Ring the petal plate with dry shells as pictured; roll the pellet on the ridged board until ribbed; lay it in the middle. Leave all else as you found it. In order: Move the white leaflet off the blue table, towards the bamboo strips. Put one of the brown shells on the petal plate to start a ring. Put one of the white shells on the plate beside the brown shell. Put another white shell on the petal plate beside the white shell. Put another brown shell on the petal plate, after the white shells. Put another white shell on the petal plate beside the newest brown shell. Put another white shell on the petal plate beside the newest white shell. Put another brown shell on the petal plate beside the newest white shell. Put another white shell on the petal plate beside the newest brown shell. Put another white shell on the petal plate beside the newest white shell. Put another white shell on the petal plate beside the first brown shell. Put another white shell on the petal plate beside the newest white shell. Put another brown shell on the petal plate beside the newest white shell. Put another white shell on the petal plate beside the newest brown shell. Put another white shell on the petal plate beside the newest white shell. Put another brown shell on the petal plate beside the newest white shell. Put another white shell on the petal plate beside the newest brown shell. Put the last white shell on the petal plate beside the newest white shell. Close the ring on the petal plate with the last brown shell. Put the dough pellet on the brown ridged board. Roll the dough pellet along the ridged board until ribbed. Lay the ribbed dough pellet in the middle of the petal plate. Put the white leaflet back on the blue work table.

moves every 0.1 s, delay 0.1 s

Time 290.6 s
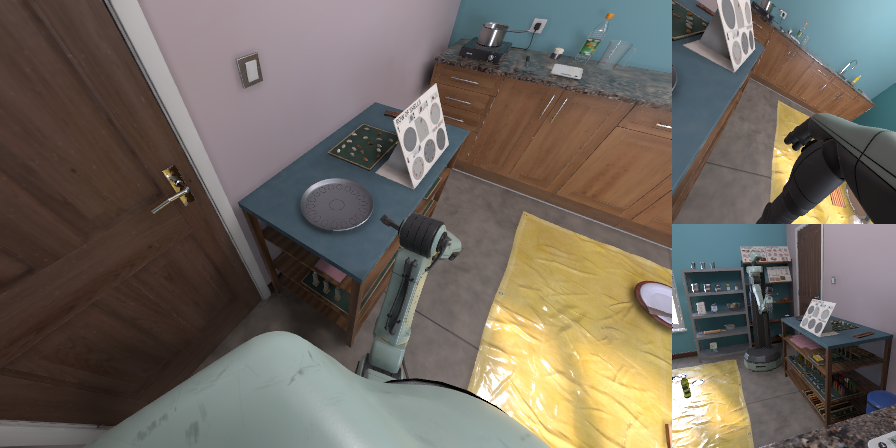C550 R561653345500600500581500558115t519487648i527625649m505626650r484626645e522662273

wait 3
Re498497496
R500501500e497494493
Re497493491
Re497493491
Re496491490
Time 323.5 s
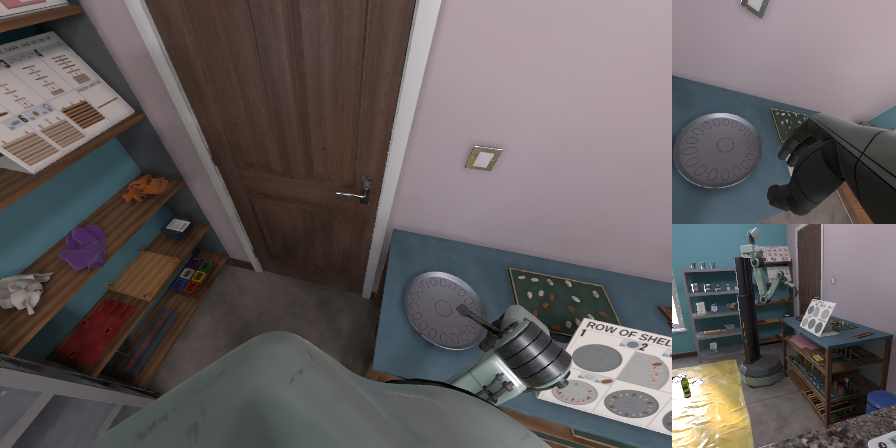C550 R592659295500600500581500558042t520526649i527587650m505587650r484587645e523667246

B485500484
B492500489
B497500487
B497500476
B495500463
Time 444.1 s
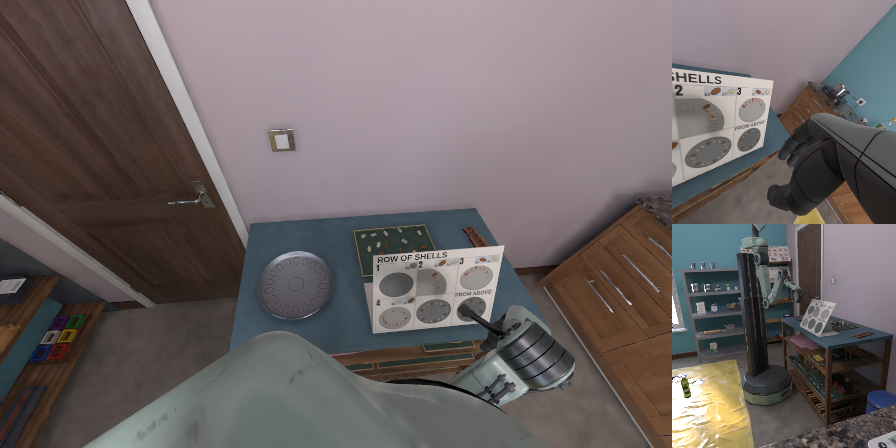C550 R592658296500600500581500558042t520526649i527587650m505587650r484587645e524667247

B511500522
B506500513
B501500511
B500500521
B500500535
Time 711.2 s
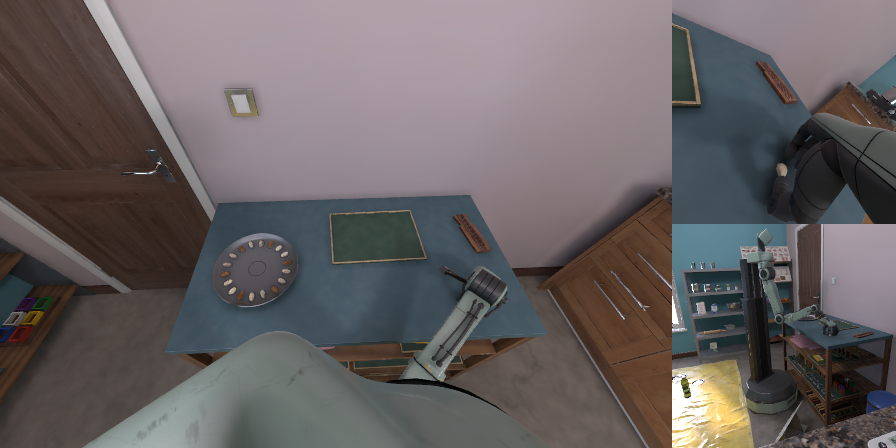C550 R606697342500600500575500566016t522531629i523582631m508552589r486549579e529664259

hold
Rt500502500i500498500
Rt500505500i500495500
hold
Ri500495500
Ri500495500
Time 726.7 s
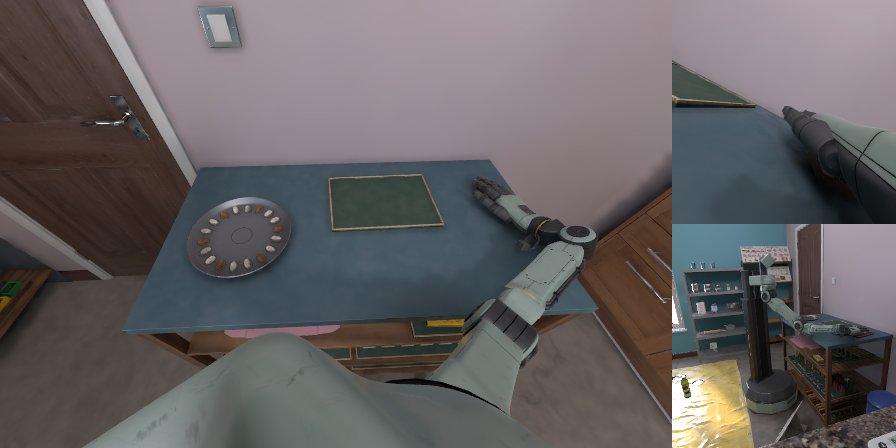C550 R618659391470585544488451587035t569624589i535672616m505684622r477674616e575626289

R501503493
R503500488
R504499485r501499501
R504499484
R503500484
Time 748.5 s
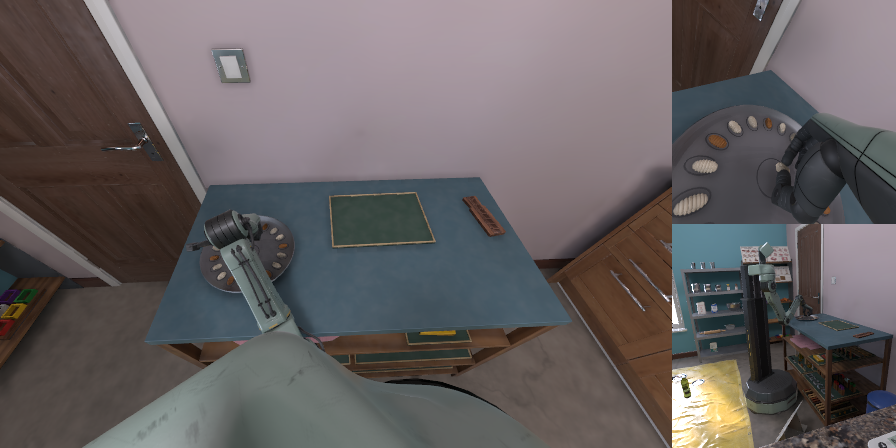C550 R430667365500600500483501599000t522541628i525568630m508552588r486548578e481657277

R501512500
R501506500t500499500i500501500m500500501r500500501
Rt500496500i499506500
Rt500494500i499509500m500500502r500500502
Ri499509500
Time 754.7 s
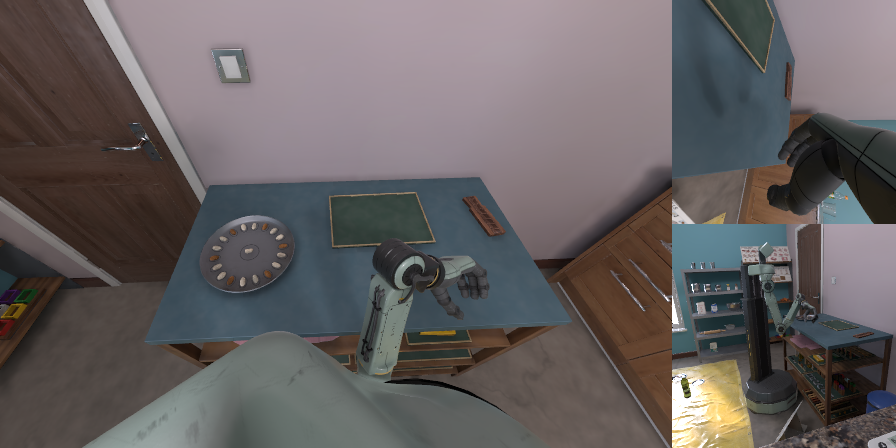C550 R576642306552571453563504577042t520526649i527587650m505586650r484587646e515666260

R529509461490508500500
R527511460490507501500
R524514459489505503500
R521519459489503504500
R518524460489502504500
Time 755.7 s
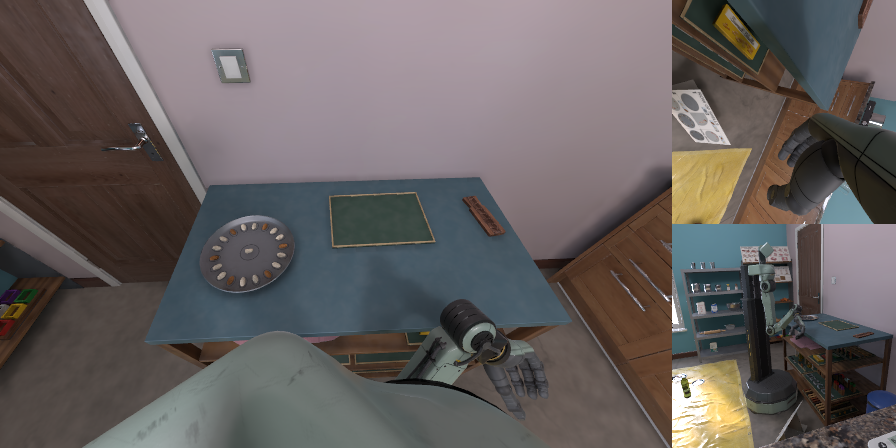C550 R598667263538553424565543563042t520526649i527587650m505586650r484587646e509669238

R516546482495496505500
R518546486496495504500
R520547490498496502500
R521547494500497502500
R523546497501497501500
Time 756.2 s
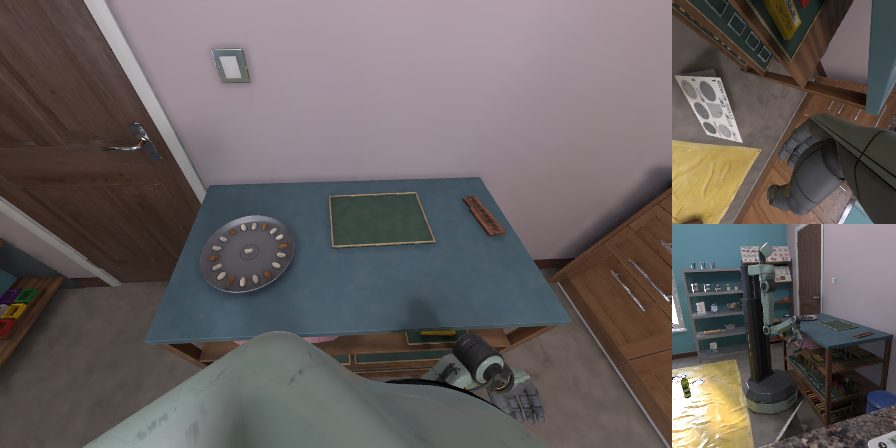C550 R608692256539550423558552563042t520526649i527587650m505586650r484587646e504668235

R525545499
R525546501503498500500
R526545503504498499500
R527544504504499499500
R528543504504500499500
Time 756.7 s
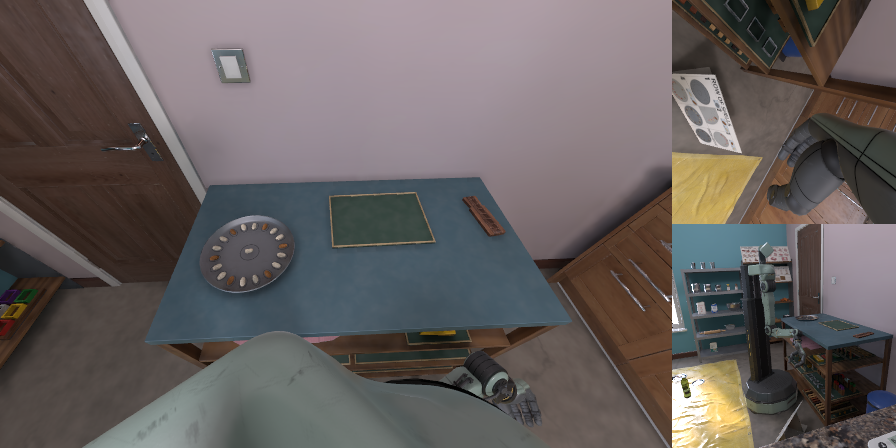C550 R623717256540552425558549565042t520526649i527587650m505586650r484587646e510669239

R527540505504500498500
R524536505504500498500
R518527504
R512518503503499499500
R506509502
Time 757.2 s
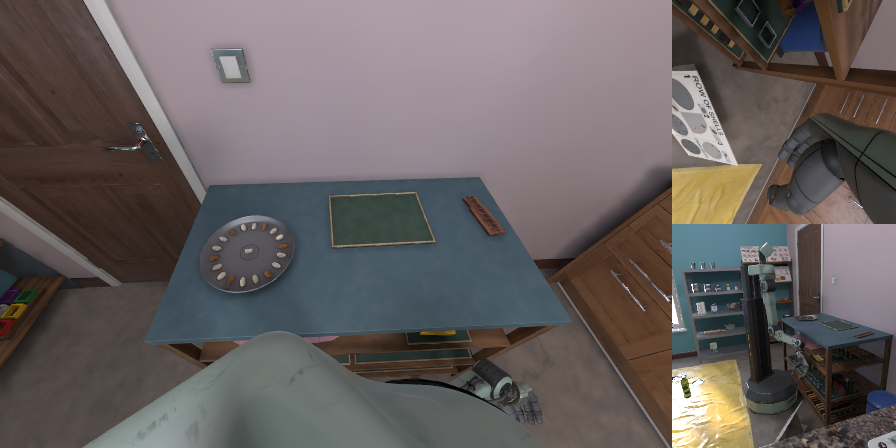C550 R635734258540555427559545567042t520526649i527587650m505586650r484587646e520668243

hold
hold
hold
R500501501
R500503501
R500507500e500507500
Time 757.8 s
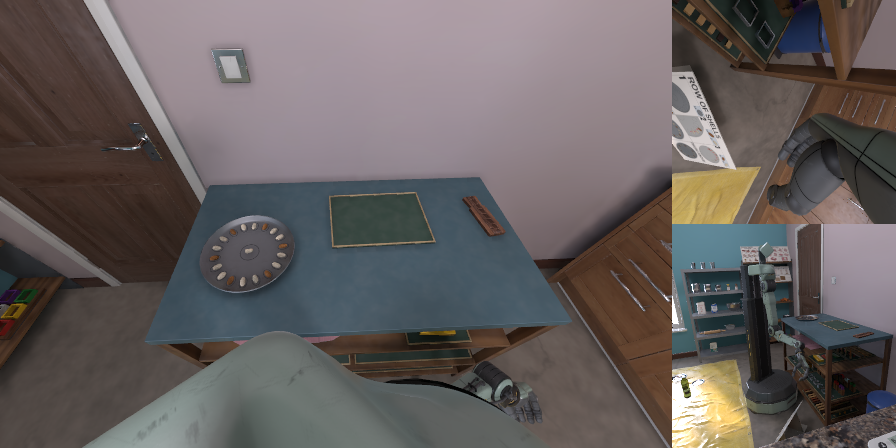C550 R635735258541556428559544567042t520526649i527587650m505586650r484587646e520668243

R500512500e500513500
R500516500e500518500
R500520500e500520500
R500525500e501521500
R500525500e501520501
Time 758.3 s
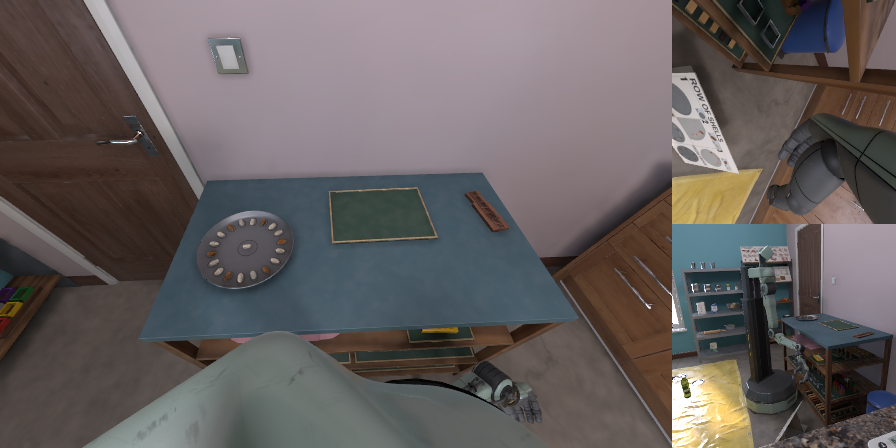C550 R635735258541556428559544568042t520526649i527587650m505586650r484587646e521669244

R500522500e501520500
R500520500e500520500
R500519500e500520500
R500520500e500520500
R499520500e500520500
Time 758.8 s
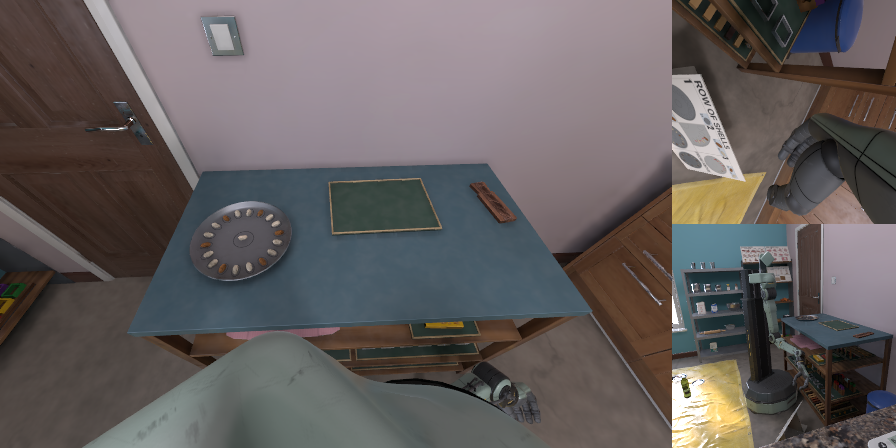C550 R635736258541556428559544567042t520526649i527587650m505586650r484587646e521669244

R500520500e500520500
R500519500e500520500
R500520500e500520500
R500519500e500520500
R500519500e500520500
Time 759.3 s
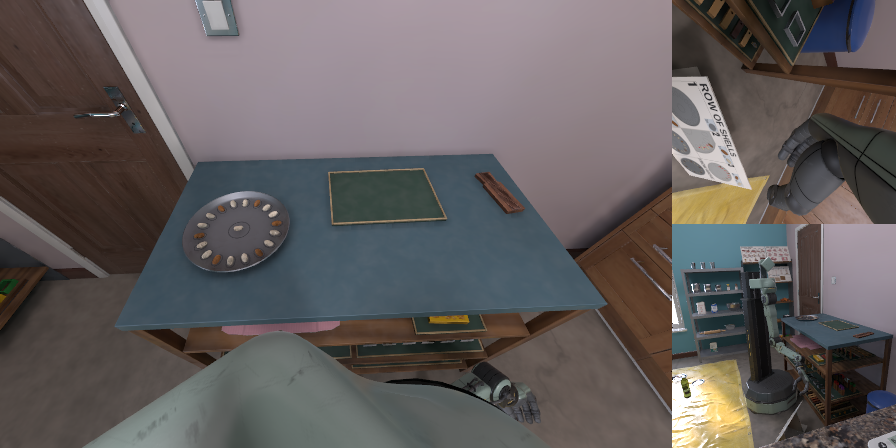C550 R635737258541556428559544567042t520526649i527587650m505586650r484587646e521669244

R500520500e500520500
R500521500e500520500
R500520500e500520500
R500518500e500520500
R500519500e500520500
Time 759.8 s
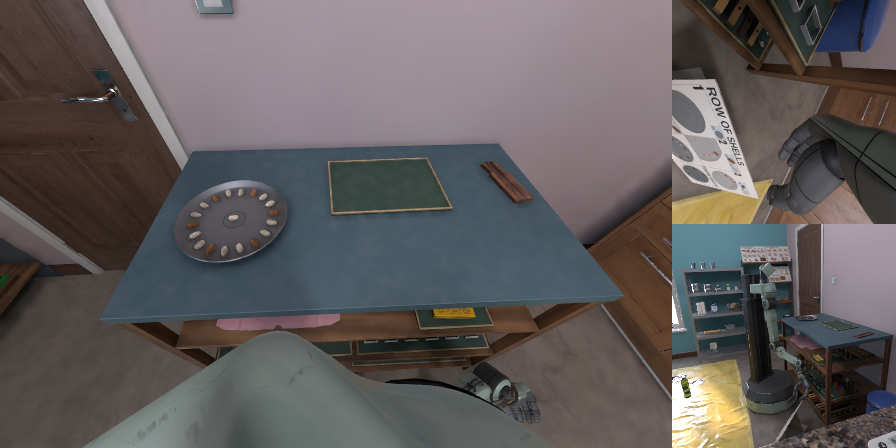C550 R635737258541556428559544567042t520526649i527587650m505586650r484587646e521669244

R500520500e500520500
R500519500e500520500
R500519500e500520500
R499517500e499520500
R500513500e499519499
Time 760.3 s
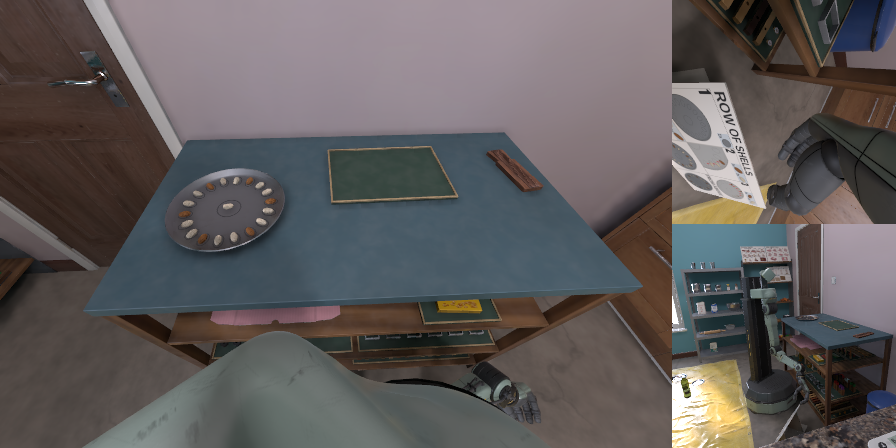C550 R635736258541556428559544567042t520526649i527587650m505586650r484587646e520669244

R500508500e500512500
R500503500
hold
hold
hold
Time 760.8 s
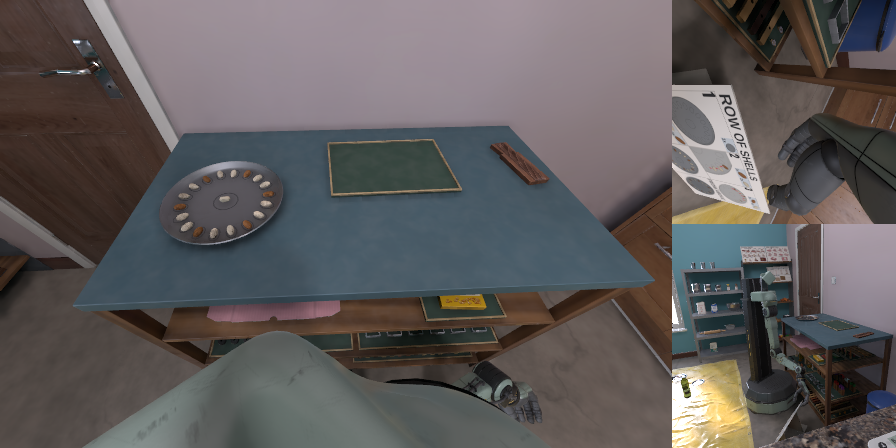C550 R635735258541556428559544568042t520526649i527587650m505586650r484587646e520668243

R501507498
R503515495
R506525491
R508531488500500501500
R510529483
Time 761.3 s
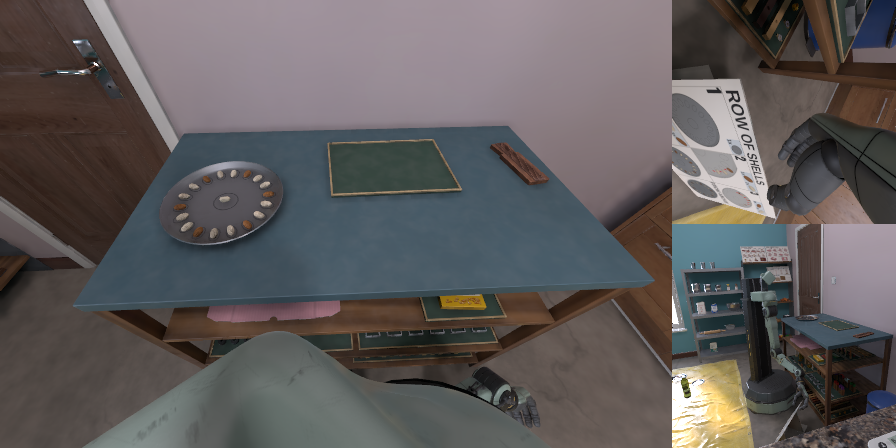C550 R637745254540556427559545567042t520526649i527587650m505586650r484587646e525667245

R511524480
R509517483
R507511487t500502500i500498500m500498500r500498500
R507509487t500505500i500495500m500495500r500495500
R507510486m500495500r500495500
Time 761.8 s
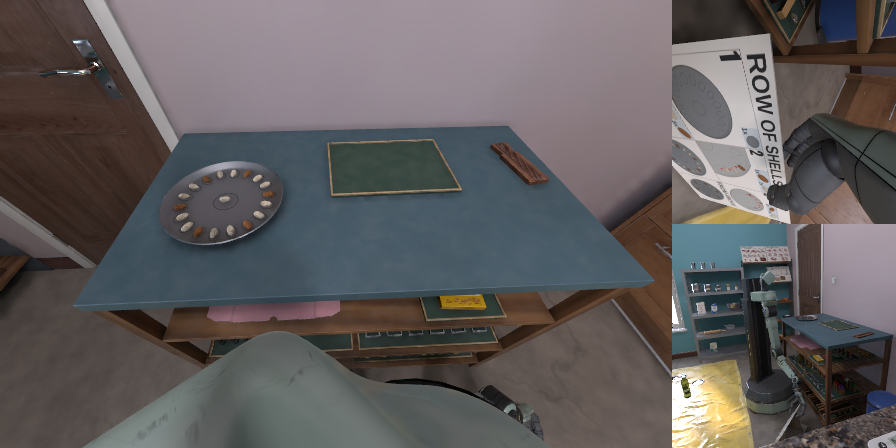C550 R642754245540556428559545567038t520527649i527585650m505584650r484585646e531666245

R505507491t500501500i500499500m500499500
R502502497t500508498i500496499m500498499
Rt499500500i500498500m500499500
Rt500503500i500498500m500499500r500498500
Rt501512497i500493498m500496499r500495500
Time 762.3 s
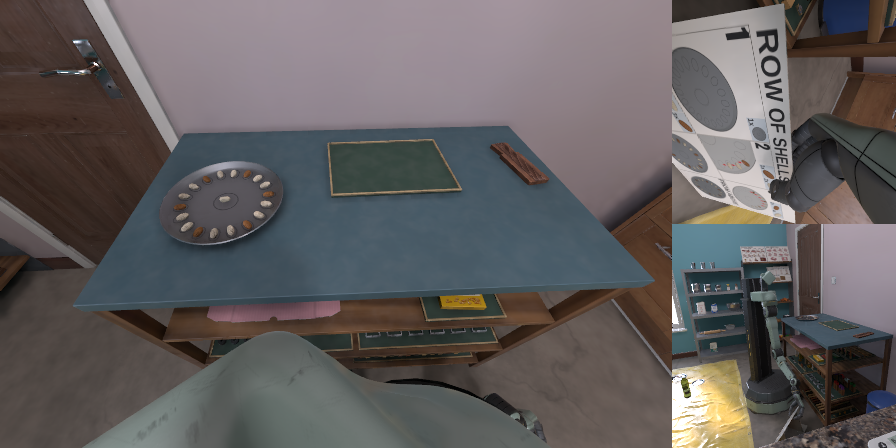C550 R644756243540556428559545567029t520532648i527580650m505581650r484581645e533666244

Rt500501500i500498500m500498500r500497500
Rt500502501i500497501m500496501r500495500
Rm500497501r500495500
Rt500501501i500496500m500495500r500495500
Rt500504500i500494500m500494500r500495500
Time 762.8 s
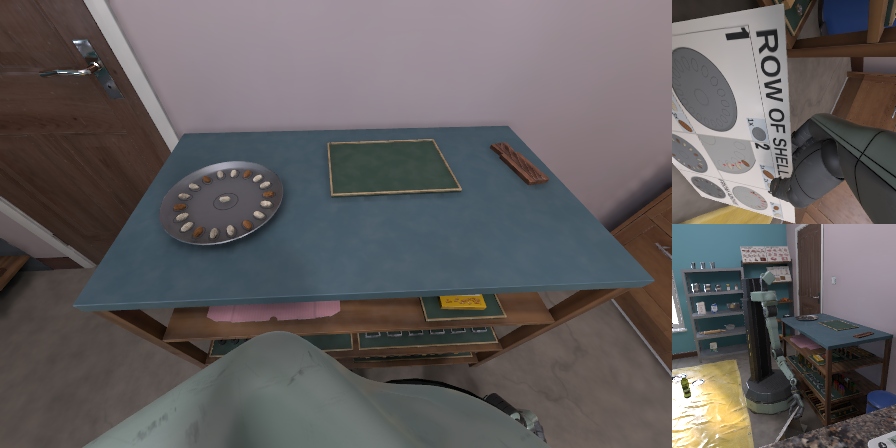C550 R644756243540556428559545567019t520537649i527575650m505575650r484573646e533666244

Rt500505500i500494500m500495500r500495500
Rt500505500i500495500m500495500r500495500
Rt500505500i500494500m500494500r500495500
Rt500505500i500494500m500494500r500495500
Rt500505500i500494500m500500499r500495500
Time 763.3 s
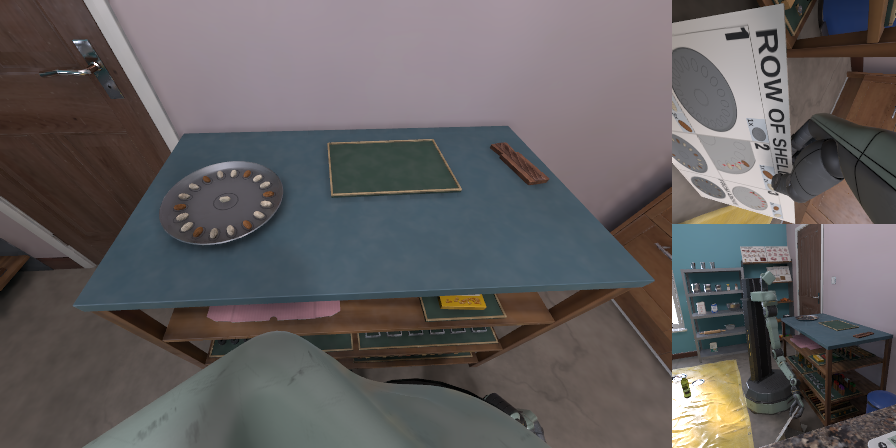C550 R644756243541556428559545567005t520543649i527567651m505568651r484566646e533666244

Rt499505500i500495499m500502499r500496500
Rt499505500i500498500
Rt500507498i500493498m500497500r500497500
Rt503521491i499485494m500492498r500497500
R500500500t505533483i499476489m501489495
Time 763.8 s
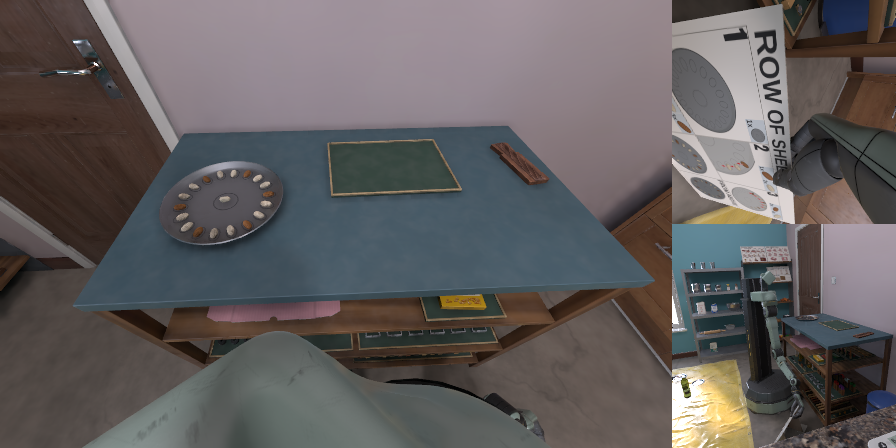C550 R644756243540556428559545567000t520548649i527565651m505567650r484561646e533666244

Rt505537481i498475488m501489495
Ri499474488r500499500
R500495500
R500491500
R500483500
R500475501
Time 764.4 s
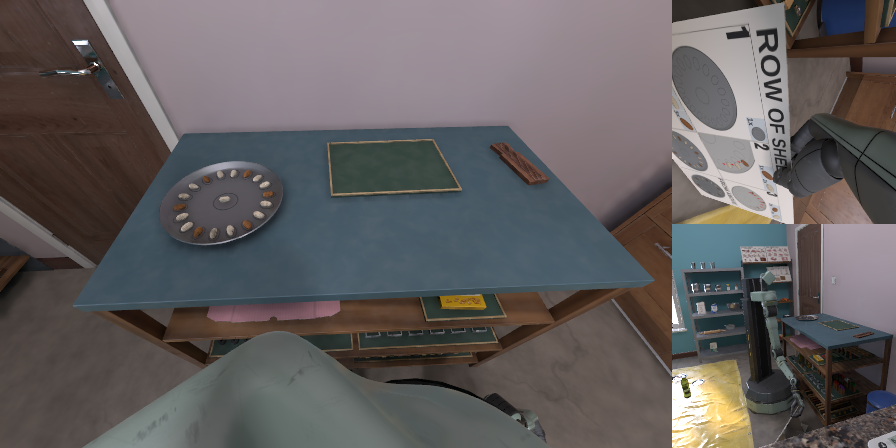C550 R643753243541556428559544568000t521549648i528564651m506565649r484559646e530666244

R500470500
R501470500
R500482500
R500494500
hold
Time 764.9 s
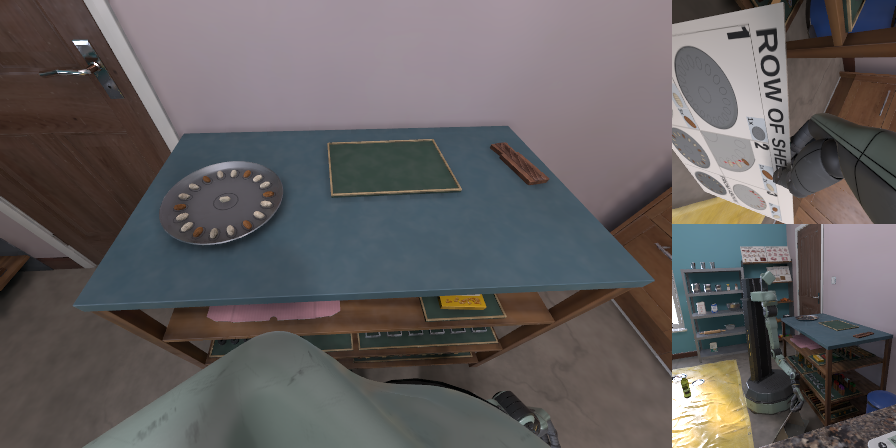C550 R643741243541556428559544568000t521549648i528564651m506565649r484559646e526667243

hold
hold
R500496500
R500492500e500493500
R500487500e501487500
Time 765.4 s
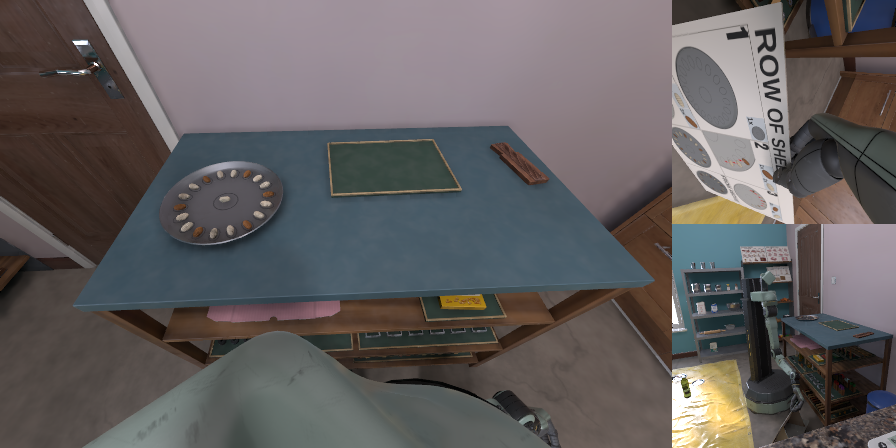C550 R643740243541556428559544568000t521549648i528564651m506565649r484559646e526666243

R500483500e501482500
R500479500e500480500
R500475500i497473487e500479500
R500473500e499479500
R500477501e500479500
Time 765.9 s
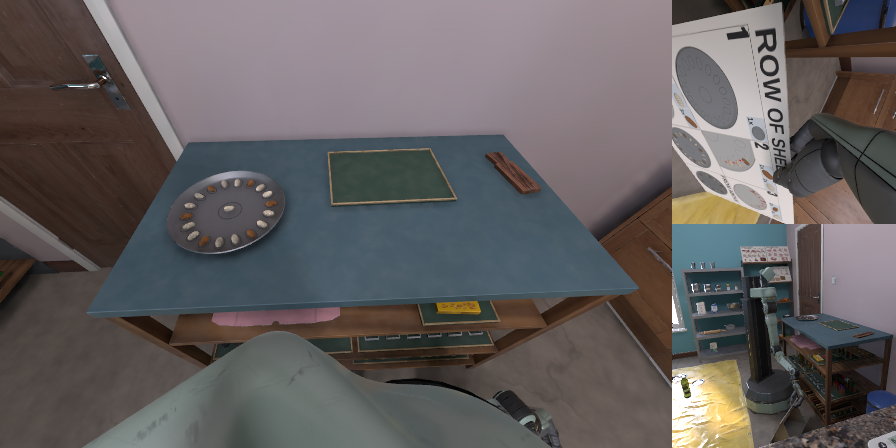C550 R644739243541556428559544568000t521549648i528564651m506565649r484559646e526666243

R500480500e501480500
R500480500e500480500
R500478500e500480500
R499480500e500480500
R500480500e500480500
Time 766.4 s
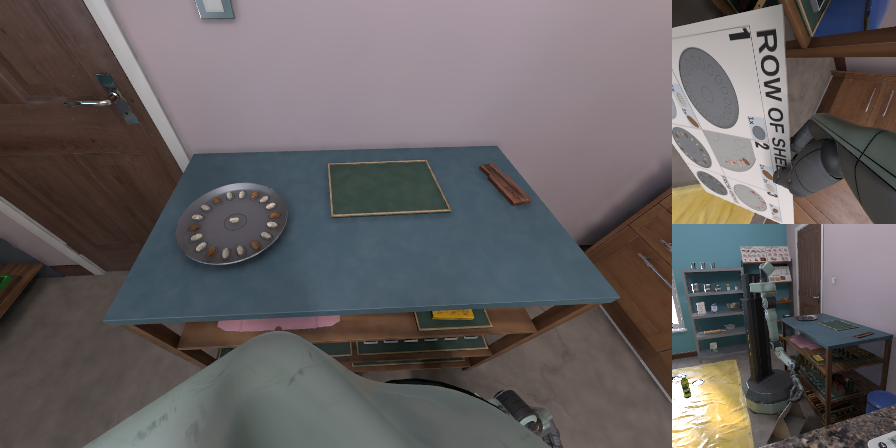C550 R644739243541556428559544568000t521549648i527564651m506565649r484559646e526666243

R500480500e500480500
R500479500e500480500
R500480500e500480500
R500479500e500480500
R500480500e500480500
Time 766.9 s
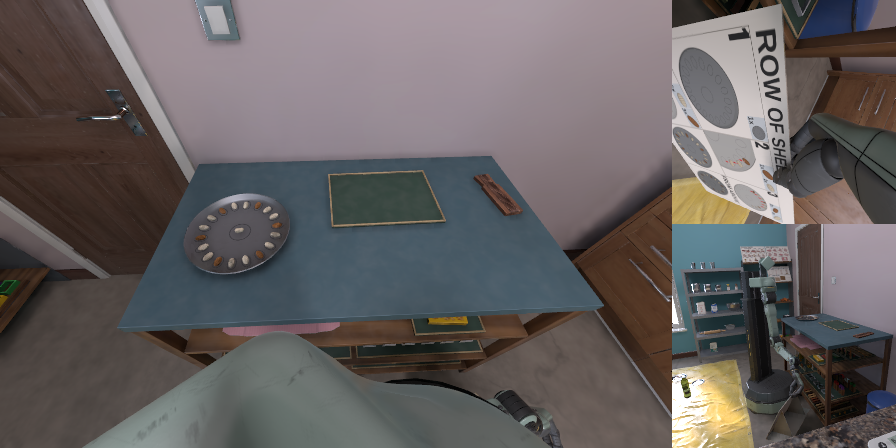C550 R644739243541556428559544568000t521549648i527564651m506565649r484559646e526666243

R500480500e500480500
R500480501e500480500
R500480501e500480500
R500480500e500480500
R500480500e500480500
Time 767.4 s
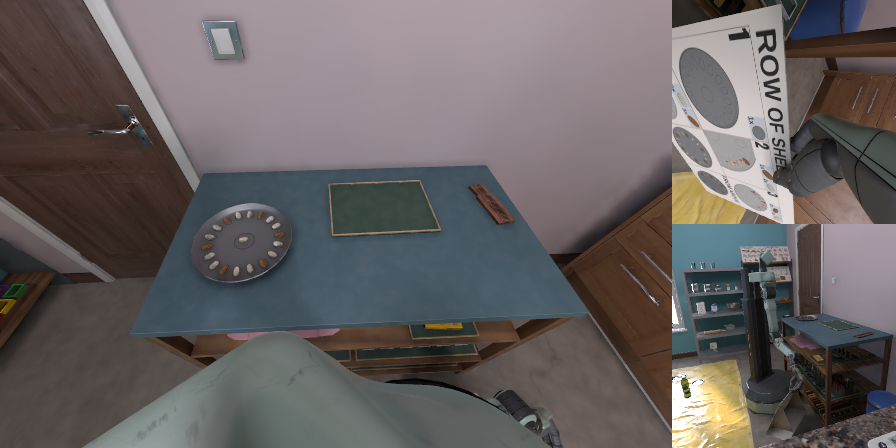C550 R644739243541556428559544568000t521549648i527564651m506565649r484559646e526666243

R500480500e500480500
R500479500e500480500
R500481500e500480500
R499485500e501480501
R499490500e501484501
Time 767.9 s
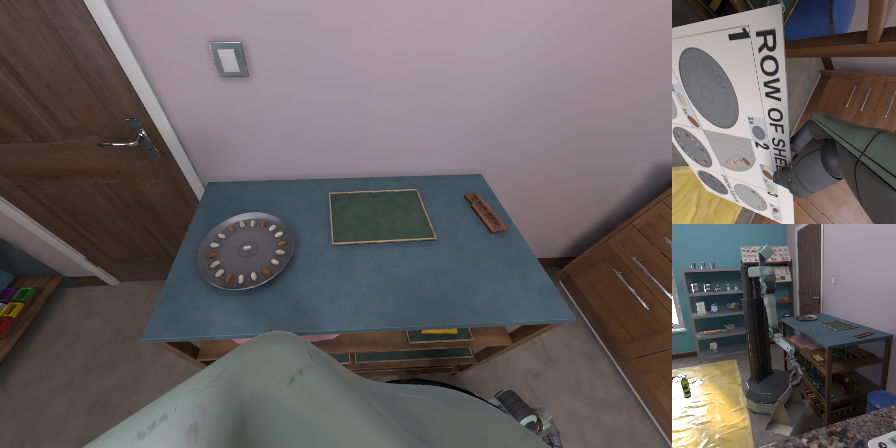C550 R643740243540556428559544568000t521549648i527564651m506565649r484559646e526667243

R500494501
hold
hold
Ri498472486m500492496
hold
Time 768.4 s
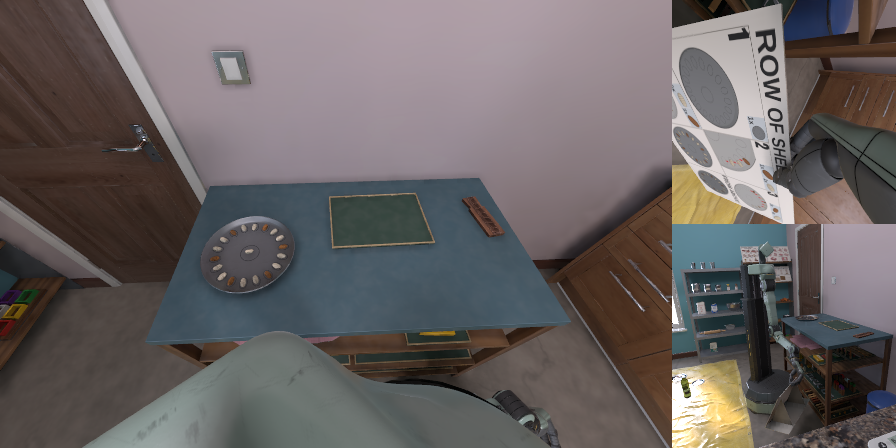C550 R643741243541556428559544568000t521549648i527564651m506565649r484559646e526667243

hold
R500497500
R500494500e500494500
R500489500e501488500
R500484500e501483500
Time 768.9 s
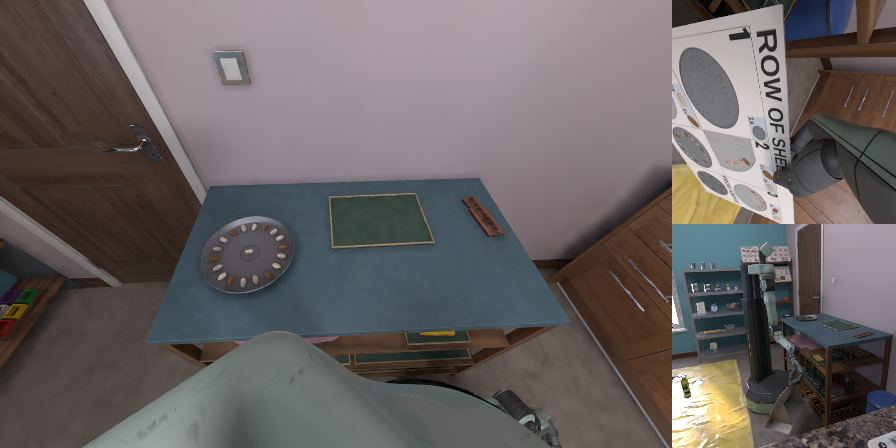C550 R643741243541556428559544568000t520549648i527564651m505565649r484559646e526666243

R500480500e500481500
R500476500e499480500
R500473500e498480500
R500476500e499480500
R499480500e500480500
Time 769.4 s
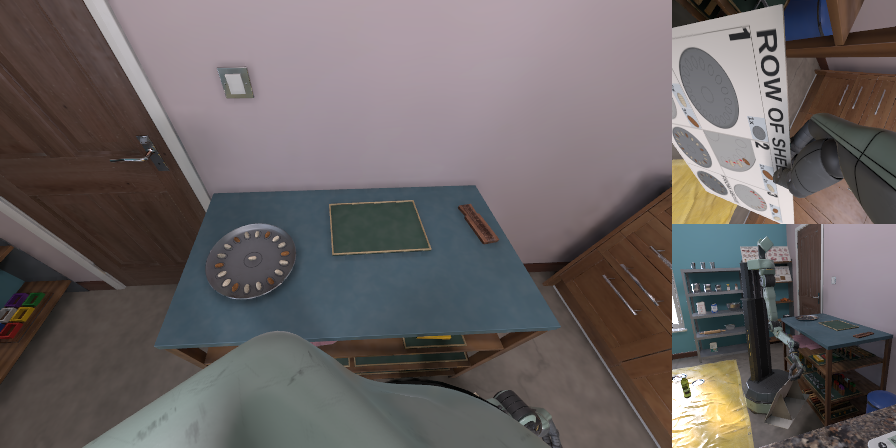C550 R644739243541556428559544568000t520549648i527564651m505565649r484559646e526666243

R500480500e500480500
R500479500e500480500
R500478500e500480500
R499480500e500480500
R500479500e500480500
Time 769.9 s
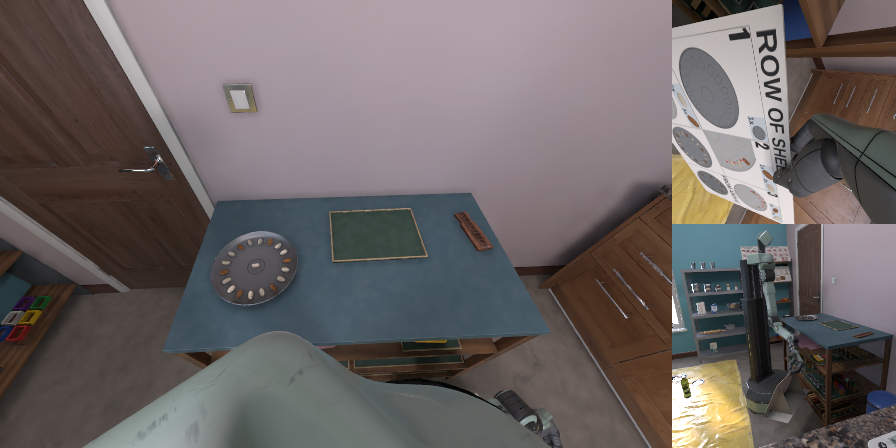C550 R644739243541556428559544568000t520549648i527564651m505565649r484559646e526666243

R500480501e500480500
R500481501e501480500
R500480500e500480500
R500479500e500480500
R499479500e500480500
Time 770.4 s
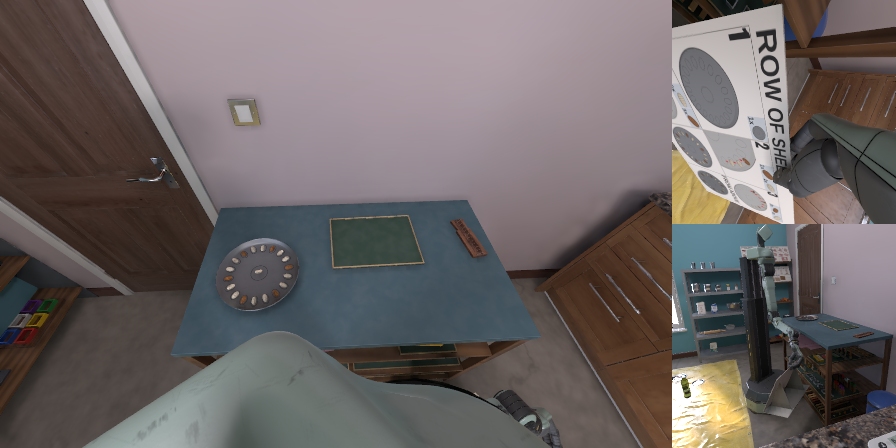C550 R644739243541556428559544568000t520549648i527564651m505565649r484559646e526667243

R499480500e500480500
R500479500e500480500
R500479500e500480500
R500480500e501480500
R500480500e500480500
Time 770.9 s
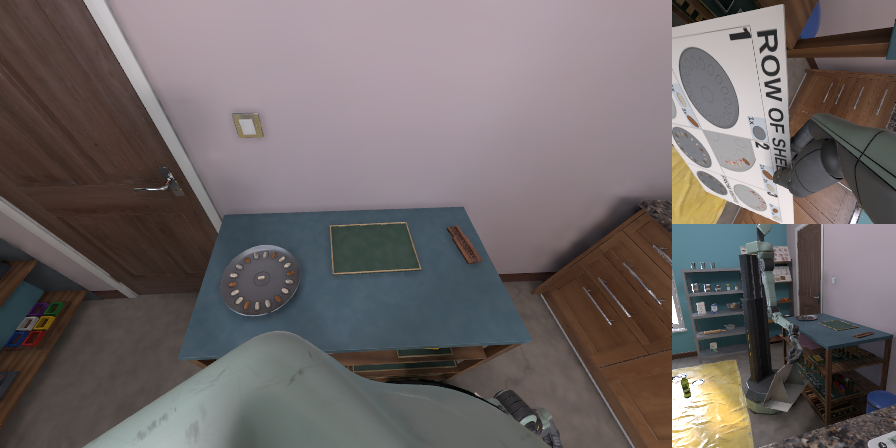C550 R643739243541556428559544568000t520549648i527564651m505565649r484559646e526666243

R500479500t504535482e500480500
R500480500e500480500
R500483500e501480500
R500487500e502482501
R500493501e501489501
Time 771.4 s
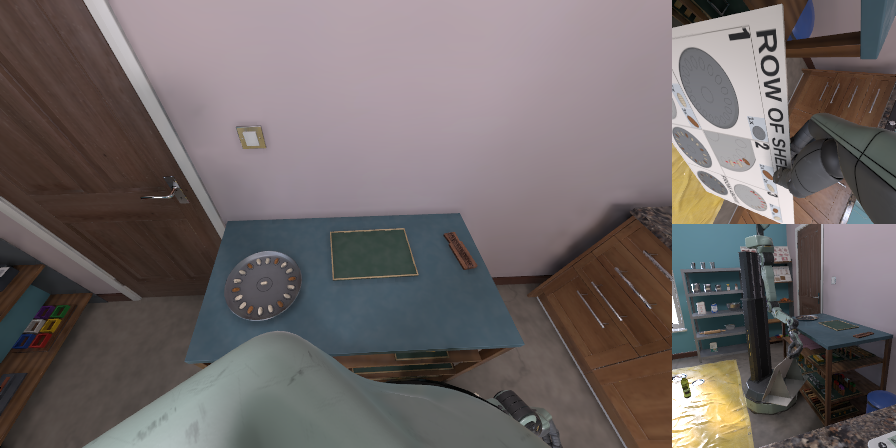C550 R644740243541556428559544568000t520549648i527564651m505565649r484559646e526666243

R500497501
hold
hold
hold
R499490500
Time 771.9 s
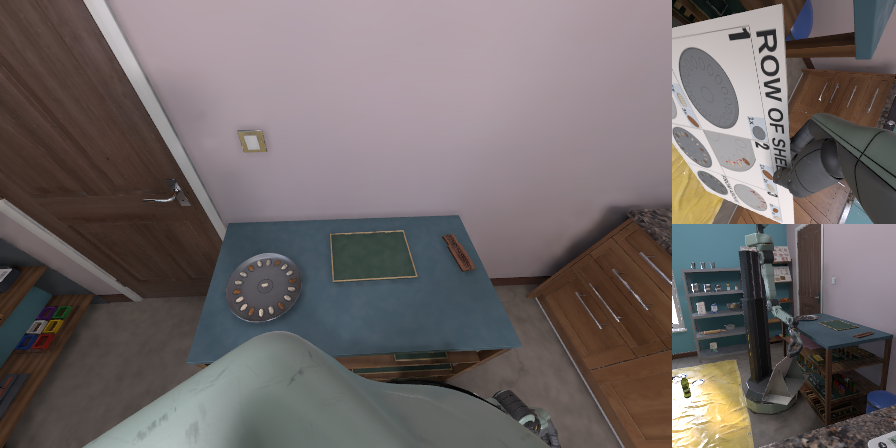C550 R644741243541556428559544568000t520549648i527564651m505565649r484559646e526667243

R499479500
R500467500
R500458500t503535482i498471485
R500453500
R500451500
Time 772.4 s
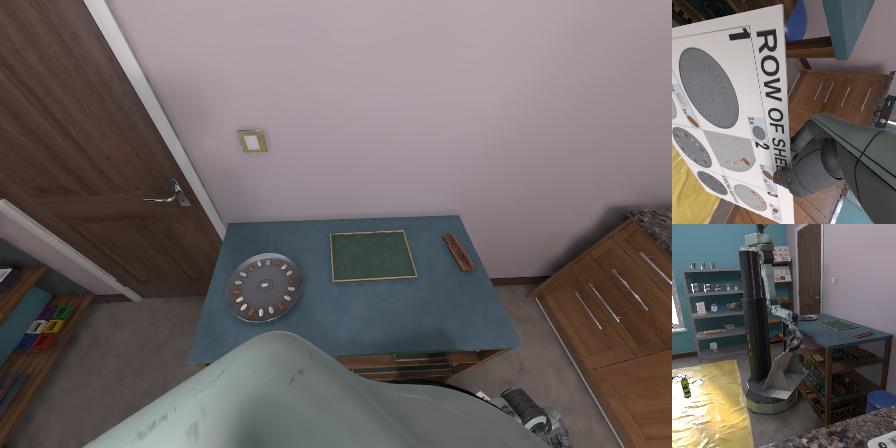C550 R643725243541556428559544568000t520549648i527564651m505565649r484559646e523668242

R500450500
R500450500
R501450500
R501450500
R500450500498501500500
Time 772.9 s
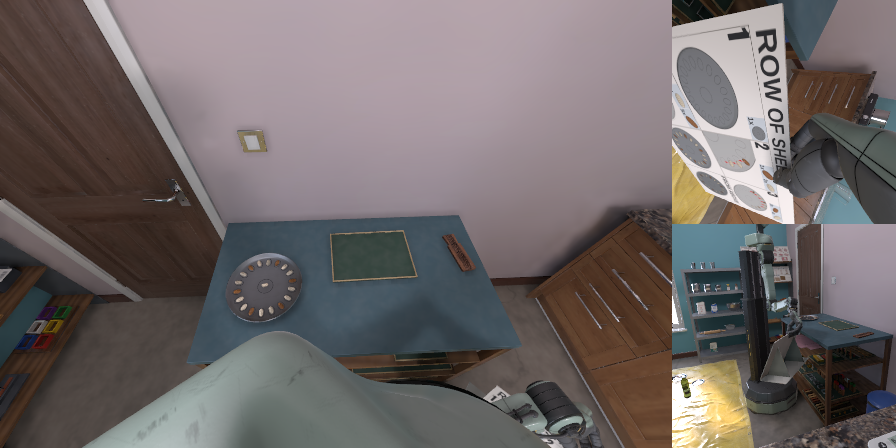C550 R643698243541556428558544568000t520549648i527564651m505565649r484559646e525667242

R500450500
R501450500
R501450500
R500450500
R499451501
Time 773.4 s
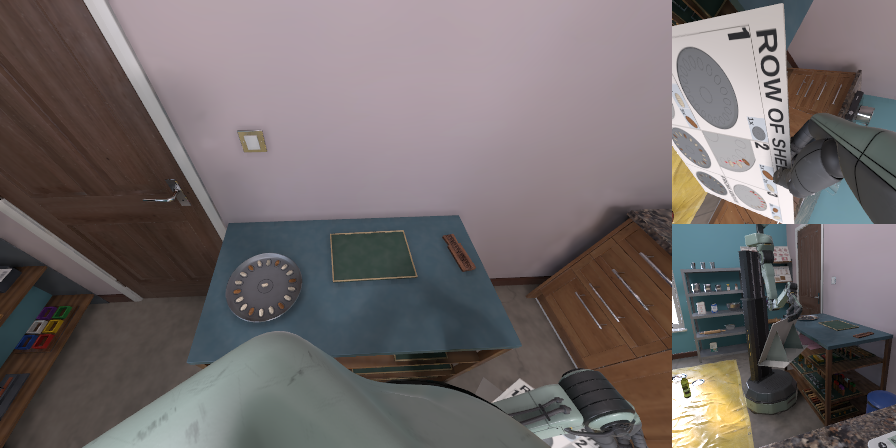C550 R643671243541555428559544568000t520549648i527564651m505565649r484559646e535665245

R493456508500499500500
R486464517500497500500
R477479527499495501500
R470493534499494501500
R467499537499493500500
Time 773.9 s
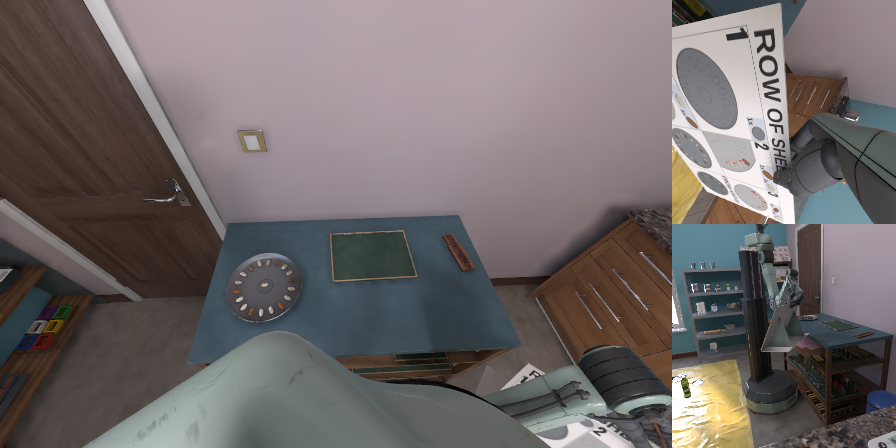C550 R636653252546556431554544572000t520549648i527564651m505565649r484559646e537664249

R467500537499493500500
R468500537500493501500
R468500537500493501500
R468500537500493501500
R468500537500493501500
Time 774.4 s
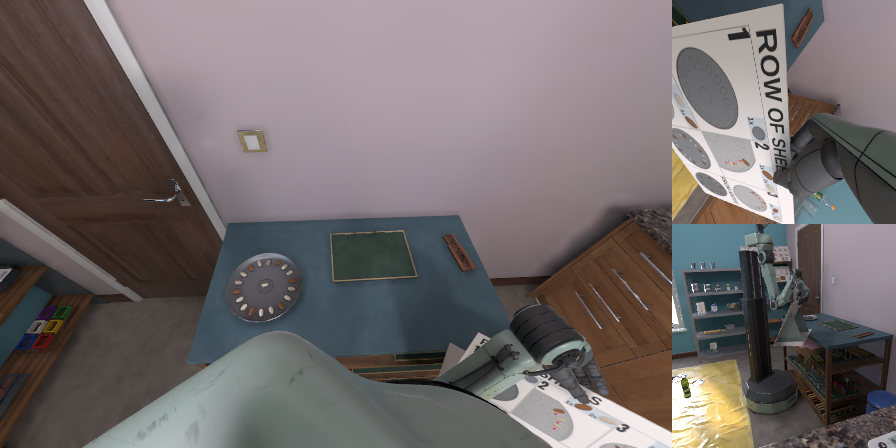C550 R618653273555555438544545578000t520549648i527564651m505565649r484559646e527666251

R467500537499493501500
R467500537500493500500
R468500537500492500500
R468501537500492501500
R467501536500493501500
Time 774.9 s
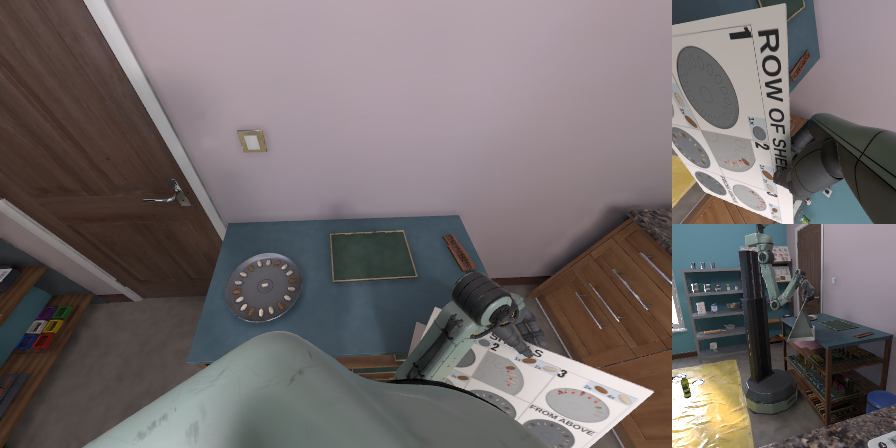C550 R600653294564555446532545584000t520549648i527564651m505565649r484559646e521667254

R467500536500493501500
R466500535500492501500
R465500535500492501500
R466500535500492500500
R466500535500492500500
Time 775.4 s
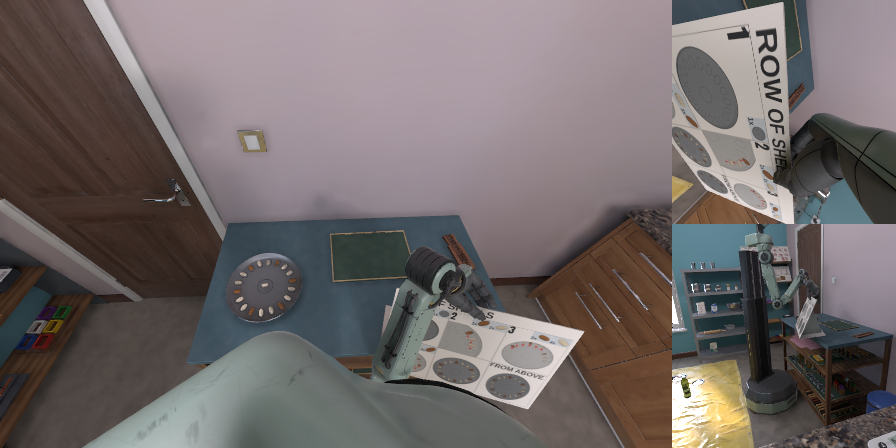C550 R582653313571555456519545587000t520549648i527564651m505565649r484559646e517666259

R465500535500492501500
R465500535500492501500
R466500535500492501500
R466500535500492501500
R466500535500492500500
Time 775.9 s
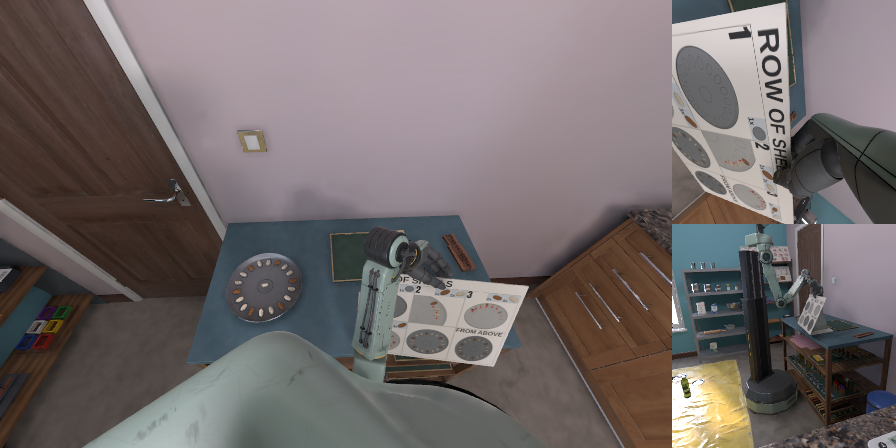C550 R563653333576556467506545589000t520549648i527564651m505565649r484559646e512665267

R466501534500492500500
R470508529500493501500
R477515523500495501500
R488517513500497500500
R496516504
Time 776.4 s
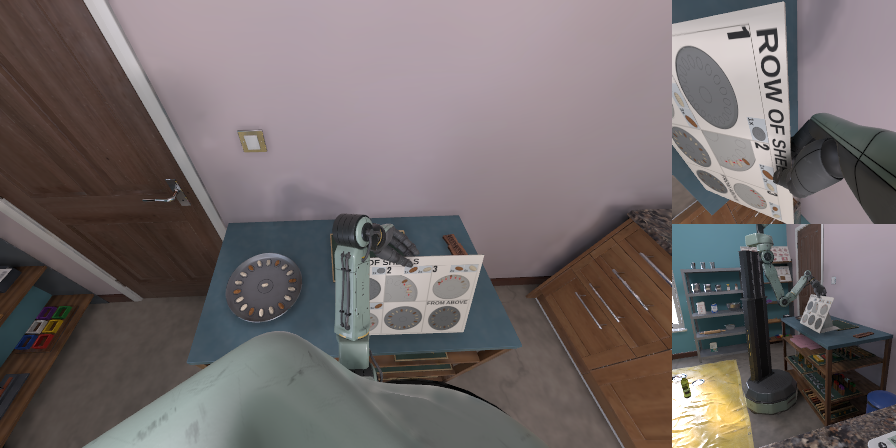C550 R547658349580555477495545589000t520549648i527564651m505565649r484559646e508663270

R500514500
R500512499
R500511500
R500510500
R500508500
